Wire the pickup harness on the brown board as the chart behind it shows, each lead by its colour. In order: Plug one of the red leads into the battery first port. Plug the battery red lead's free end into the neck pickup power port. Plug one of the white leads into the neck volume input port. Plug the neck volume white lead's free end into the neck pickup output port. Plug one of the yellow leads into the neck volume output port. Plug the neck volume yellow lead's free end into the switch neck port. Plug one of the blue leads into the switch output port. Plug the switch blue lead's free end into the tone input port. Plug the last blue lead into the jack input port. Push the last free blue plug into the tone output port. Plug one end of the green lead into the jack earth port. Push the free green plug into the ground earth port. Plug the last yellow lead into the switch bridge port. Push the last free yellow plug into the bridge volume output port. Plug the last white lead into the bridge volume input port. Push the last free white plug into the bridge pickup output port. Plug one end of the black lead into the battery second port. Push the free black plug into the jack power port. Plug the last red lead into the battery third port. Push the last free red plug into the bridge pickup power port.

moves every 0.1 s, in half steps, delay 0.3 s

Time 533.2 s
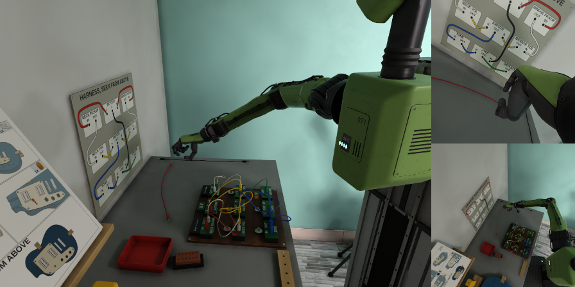C522 R457630529459591500409459509009t518530607i518564608m507543574r490540566e563561520

R513520548518532497500
R516518544516532494500
R519516543514532494500
R521514542515532492500
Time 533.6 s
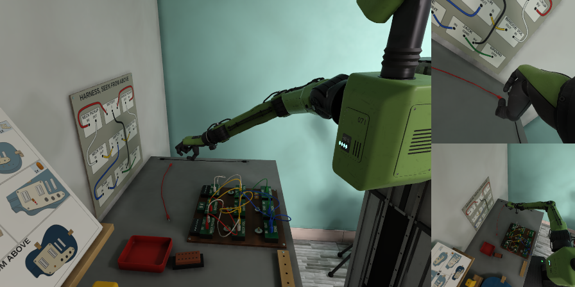C522 R459634539462591519412459524009t518530607i518564608m507543574r490540566e564567519

R525514541514532489500
R528512540512532489500
R529510536510532488500
R532508532510532486500
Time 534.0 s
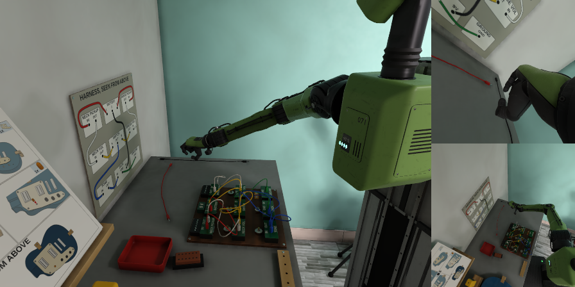C522 R464638549474590537418460541009t518530607i518564608m507543574r490540566e565574517

R535504531509532484500
R538504528507532483500
R538504526505532483500
R541500523505530483500
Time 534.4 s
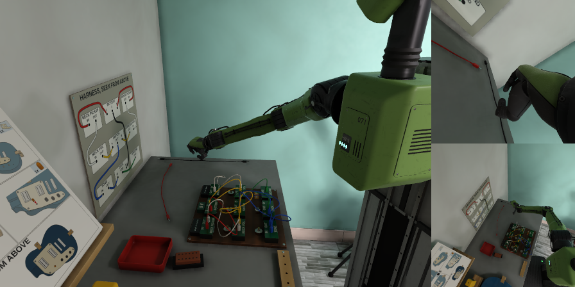C522 R472640558494588547426464557009t518530607i518564608m507543574r490540566e563580514

R542500519503530482500
R545498517502530480500
R546498514502530480500
R547496510499530481500
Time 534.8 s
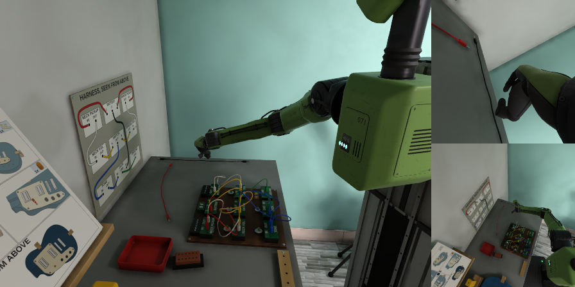C522 R483641564519585549439471574009t518530607i518564608m507543574r490540566e559585510

R547494510497530480500
R550492508497530480500
R551492505496530480500
R550492500494530479500
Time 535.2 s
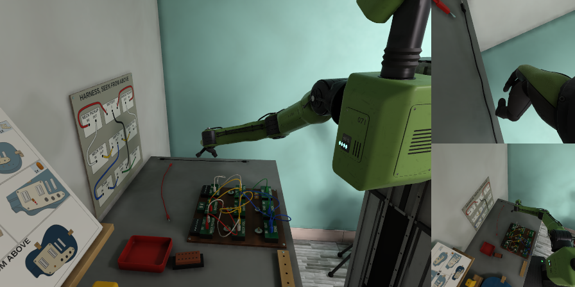C522 R493641566540581543452479585009t518530607i518564608m507543574r490540566e556587508

R551490496494530479500
R551488496494528479500
R551488496494528479500
R552486492491528481500
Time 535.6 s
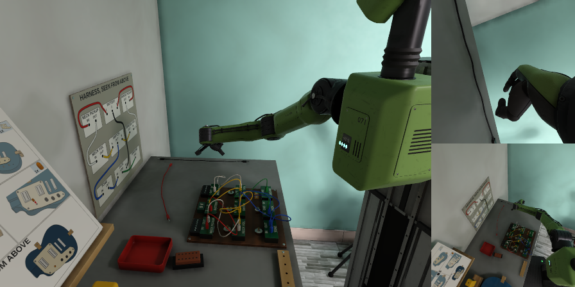C522 R506639566563574526473489596009t518530607i518564608m507543574r490540566e551587506

R553486491491530481500
R551486488489528480500
R550484486489528480500
R548484485491528483500
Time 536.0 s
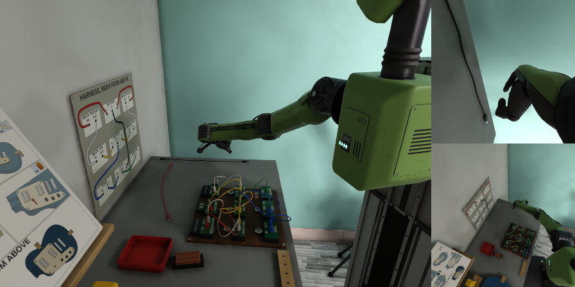C522 R517636564577564506494498600009t518530607i518564608m507543574r490540566e547586505

R548484487491526483500
R539486487490522485500
R531488488491518489500
R517492492496510493500
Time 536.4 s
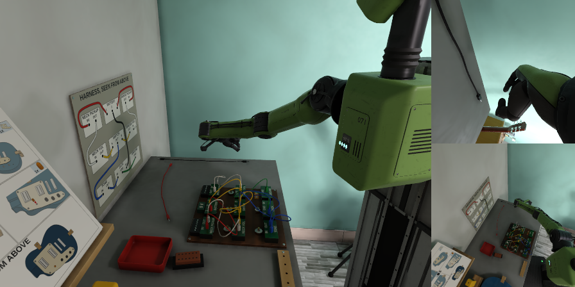C522 R528632560584552485515506599009t518530607i518564608m507543574r490540566e544584504

hold
R501500498
hold
hold
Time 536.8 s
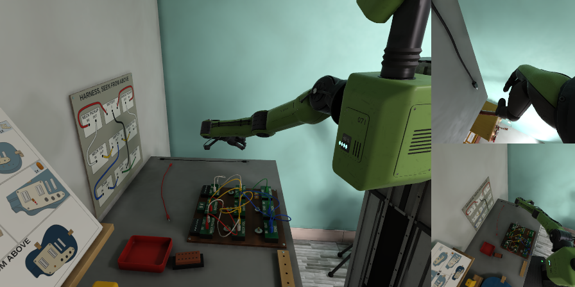C522 R532631558585547476523508597009t518530607i518564608m507543574r490540566e543583504

hold
R499518502510494503500
R499538502519490506500
R498550499522486509500
R500552500522484511500
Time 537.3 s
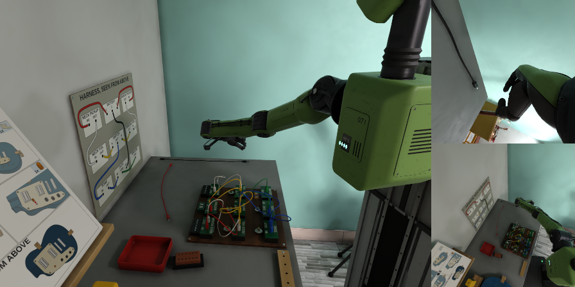C522 R532632558585548479521506598009t518530607i518564608m507543574r490540566e544584504

R501552496517486511500
R501546496511490512500
R501536498505496510500
R501526498502498507500
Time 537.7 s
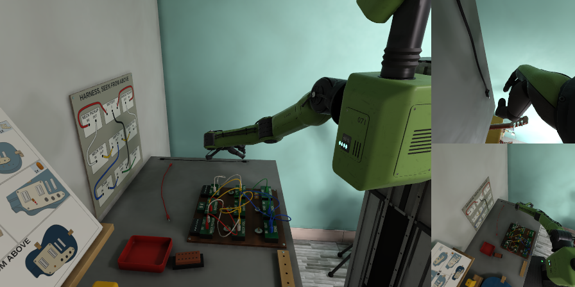C522 R532642559583555494512493599009t518530607i518564608m507543574r490540566e549589503

R500518500501498504500
R500514500501500504500
R500510500
Rt502499500
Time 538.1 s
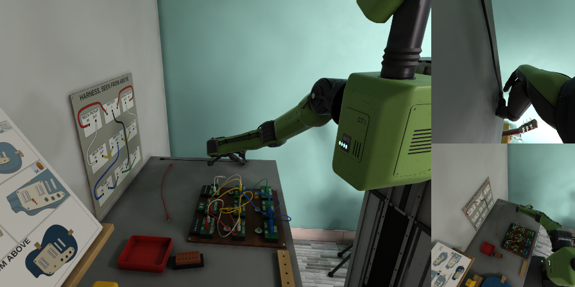C522 R533650558580560499509489599009t517530607i518564608m507543574r490540566e552593502

Rt504499501
hold
Rt505499501
R502504499t506499501
R502502501t504503501i500496500
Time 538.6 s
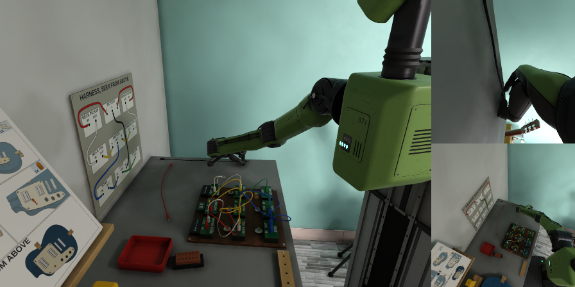C522 R532651559579562499509489599009t514530606i518564608m507543574r490540566e551593502

Rt503504501i500495500
Ri501495500
Rt503504500i501495500
Ri501495500
R502504499i500494500
Rt502502500i501494499
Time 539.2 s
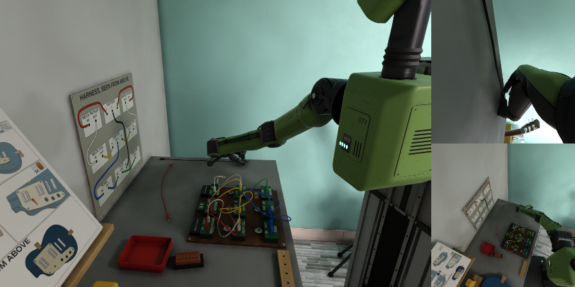C522 R532651559579562499509489599004t515532606i518560608m507543574r490540566e551593502

Rt501501500i500497499
Rt502501499i501497498
Rt502503498i501495497m500500497r500500497
Rt502504498i501494497
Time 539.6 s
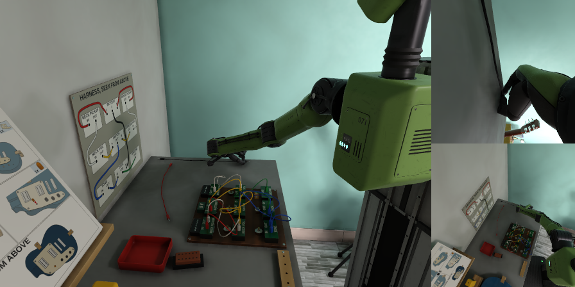C522 R532650559579562500510489599000t516535606i518556609m507543574r490540566e552593502

Rt501505498i501494497m500500497r500500497
Rm500500497r500500497
R501500498499500498500m500500497
R501494498m500500497r500500497
R501484498499500496500
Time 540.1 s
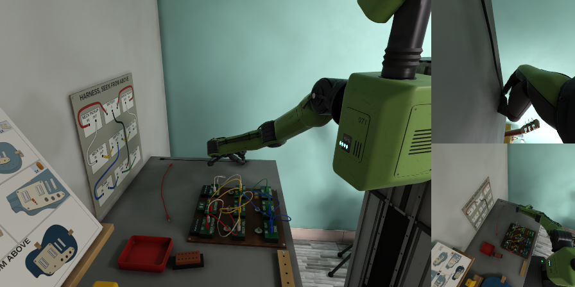C522 R532650559579562500510489599000t517535605i519556608m507544571r490540563e552593502

R501476498500500494500t501503499i501496498m500500497r500501497
R501468498500500494500t501501500i501497499
R500462500500502492500m500501499r500501500
R502462501498502491500i500497499m500500501
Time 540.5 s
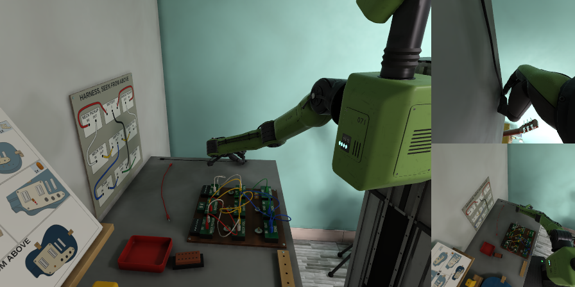C522 R532648559580560499509489599000t517535606i519555608m507544567r490540559e552592503

R500466500500502492500t500502499m500500502r500500502
R500478500
hold
hold
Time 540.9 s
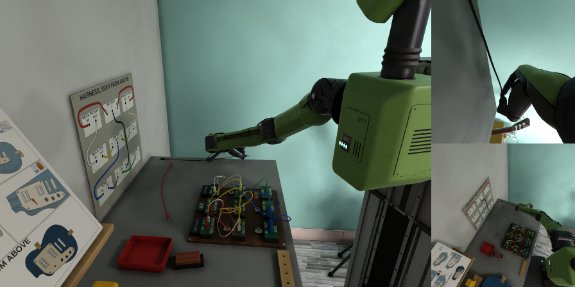C522 R532641558583556498509489599000t517535606i519555608m507544565r490541558e552590504

hold
hold
hold
hold
hold
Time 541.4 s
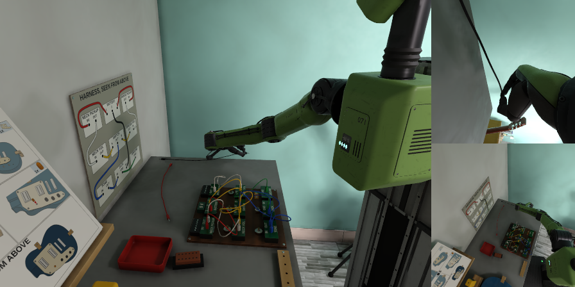C522 R532639559584554498510488599000t517535606i519555608m507544567r490541560e552589505

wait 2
R503500503508492500500t500503499i501496498m500500501r500500501
R506502508518482503500t500506497i501494496
R513502506522476504500t501510495i502491494m500500499r500501499
R516500501524474505500m500500497r500501497
R521500494524472505500i502490494
R527500487520470504500m500501498r500501497
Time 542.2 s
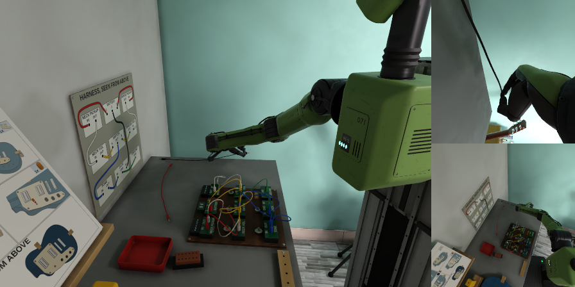C522 R533639560583555510501480598000t517535606i519555608m507544568r490541560e560589507

R535500481518468503500m500501498
R542498477515468505500
R557498471512466501500t502512494i503488493
R563496469509466498500t502514492i503486491
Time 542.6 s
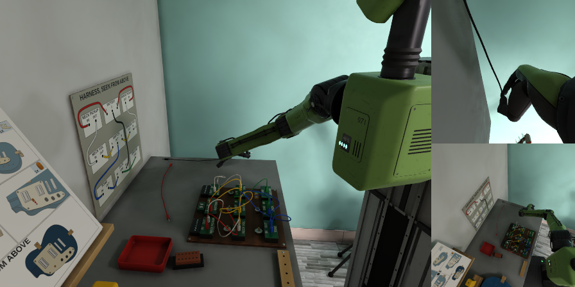C522 R537639560577554534483466592000t517535606i519555608m507544565r490543557e570586511

R542492462500466500500t502516491i503484489
R506490458493468502500t503518489i504483487
R461486457490472505500t503520488i504481486
R425482459489478509500t503521487i504480485
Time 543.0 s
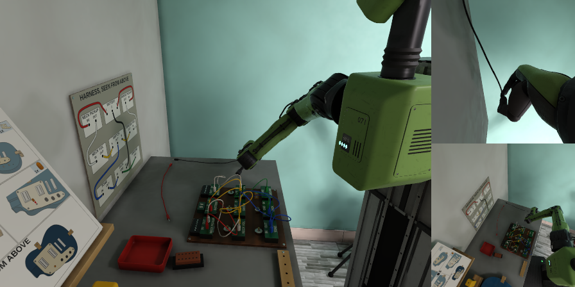C522 R549638555563551558460457581000t517535606i519555608m507545563r490543556e582574518

R407476462490482512500t503520488i504482486
R406470466492484514500t502515491i503485489m500501499r500501499
R408464466494484515500t501511494i502489493m500501498
R410458467494482515500t501510495i502490494m500500499
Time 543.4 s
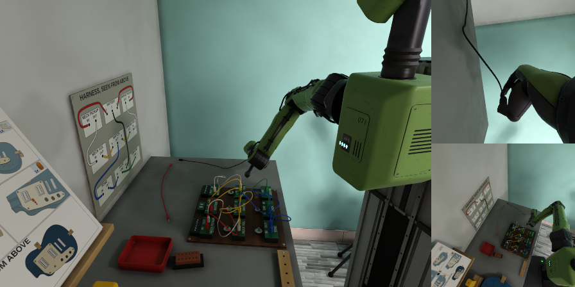C522 R541635546546558567445459573000t517535606i519555609m507545563r490543556e578565521

R410454465494482515500
R415450464495480517500i501490493r500499500
R418450461495478517500
R421452458493476517500m500500501
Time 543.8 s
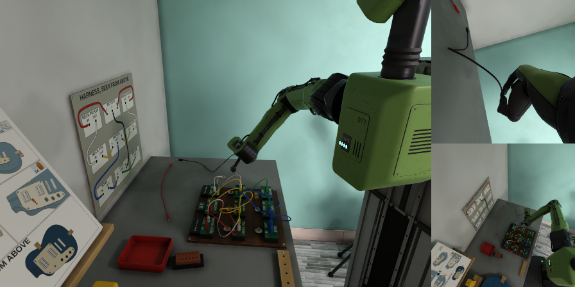C522 R520628538531566569440457568000t517535606i520555609m507546562r490544555e571563521

R424458453491472518500
R430466448486470519500t502510495
R432474447485470516500t502512494i501488492r500500501
R436478450485470516500t502511494i501489493
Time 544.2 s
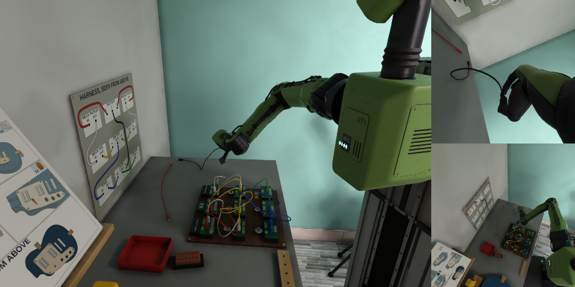C522 R501617530511572569436453560000t516536606i520554609m507545562r490543555e564559521

R435480452485468514500t502513493i501487492
R435484452485468510500t503515492i502486490
R439490451483468508500t503517490i502484488
R445498453482468505500t504519489i503482487
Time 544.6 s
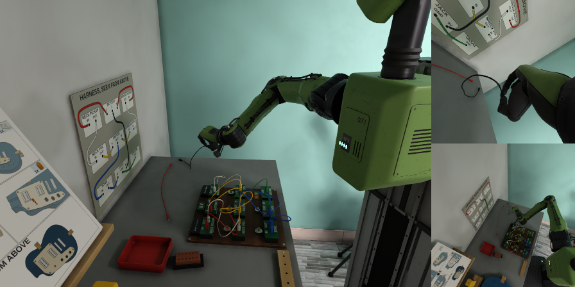C522 R485611518487579560430450550000t516536606i520554608m507545563r490543556e559552521

R449504454480466503500t504521487i504481485e488482499
R452508459480468503500e496494499
R451510467479468500500e488484497
R452512473479468500500e488476499
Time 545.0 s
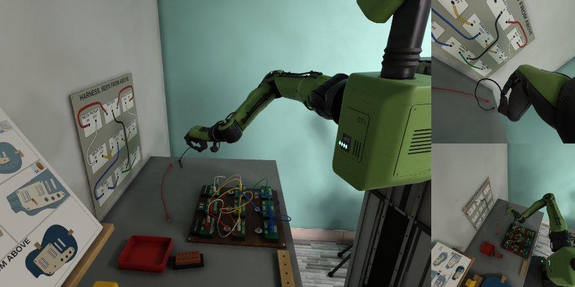C522 R471609507469584545422451538000t516536606i519554608m507545563r490543556e556548521

R456510479478470498500e487478496
R461510482478470498500
R467506484478470496500
R475504484476470495500
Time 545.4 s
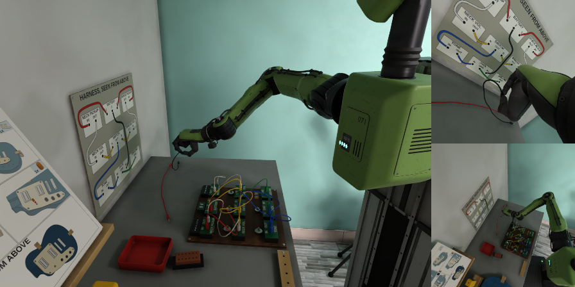C522 R459612498460589520413456523000t516536606i519554608m507545563r490543556e553543520

R484504485477472493500
R491502487477472493500
R497498491476472491500t504517489i504484488m500500499r500500499
R504496495476472489500t503513493i502487492r500501499
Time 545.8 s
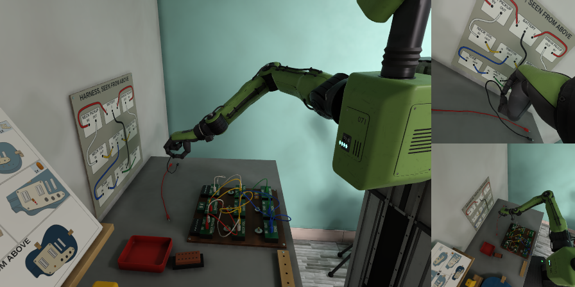C522 R453613494462592495408462510000t516536606i519554608m507545563r490543556e551540520

R509492497477472487500t503510495i502490494
R516488496477474487500
R521484500479474486500r500499500
R529480502480474484500
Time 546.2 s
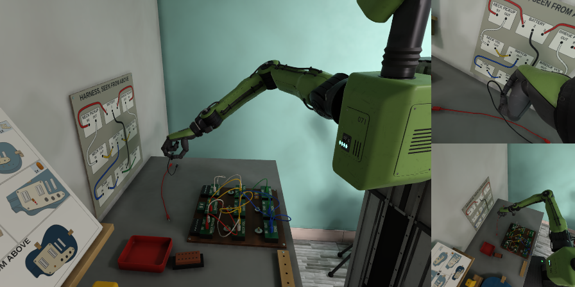C522 R453613491471592474405469498000t516536606i519554609m507545562r490543555e550538519

R534476506480474482500m500500501
R536472506481476480500t502511494i501489493
R538470507483476478500t503513492i502487491
R538470507486478477500t503515491i502486490r500500501
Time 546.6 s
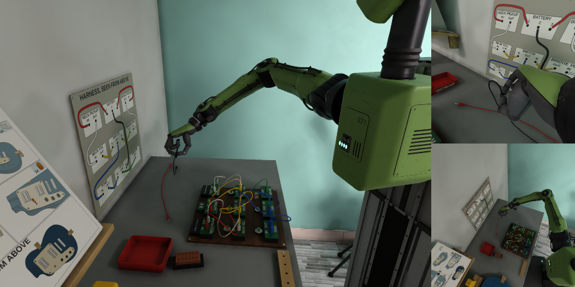C522 R458610491488588455404478483000t517536606i520554609m507545562r490543555e548536518

R534474506490482478500t503517489i501484488
R528478504492486483500t503519488i503482487
R518486503497492491500i504483487
Rt503514492i503487491m500500499r500501499
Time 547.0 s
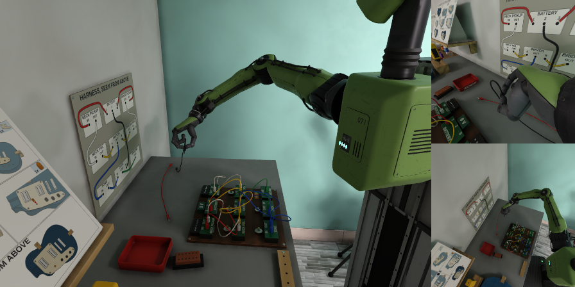C522 R466603492510582443406490468000t517535606i519554609m507545563r490543555e545533517

Rt502510495i502491494
hold
hold
Ri497491494r500499500
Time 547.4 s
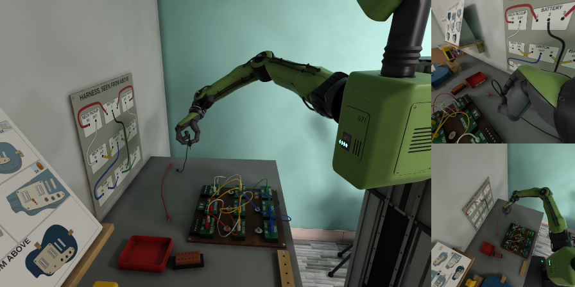C522 R471600493521579442407496462000t517536606i519554608m507545562r490544555e543530516

hold
hold
hold
hold
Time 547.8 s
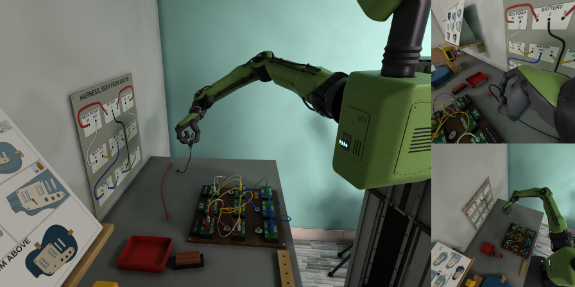C522 R471600493521579442407496462000t517535606i525553608m507545562r490544555e543530516

R500502500e498506499
R501510498t503510494i496491494m500500501e498514499
R501522498e498524499
R500534500e500534500
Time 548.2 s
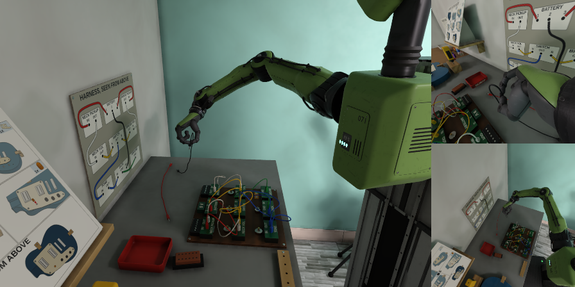C522 R471600493521579442407496462000t517536606i525553608m507545562r490543555e543530516

R500546500t504510495e500542500
R498550499e500546500
R498548499e500544500
R498544499e500544500
